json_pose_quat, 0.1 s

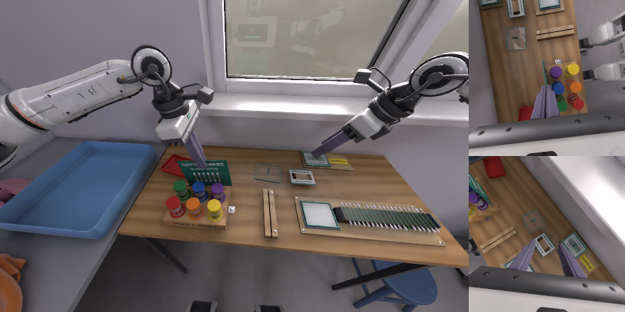R 525 -249 171, 30 30 -91, 70 -71 0, 59. L 459 113 158, 0 -20 -98, -100 4 -1, 1. Base. Camera 151 4 489, 72 3 -70, 5 -100 0
{"right": {"position": [0.525, -0.249, 0.171], "rotation": [0.082, -0.904, -0.369, -0.199], "gripper": 0.059}, "left": {"position": [0.459, 0.113, 0.158], "rotation": [0.071, 0.688, -0.718, 0.074], "gripper": 0.001}, "base": [0.000, 0.000, 0.000]}

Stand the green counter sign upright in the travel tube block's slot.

{"left": {"position": [0.458, 0.120, 0.155], "rotation": [0.075, 0.687, -0.720, 0.071], "gripper": 0.000}}
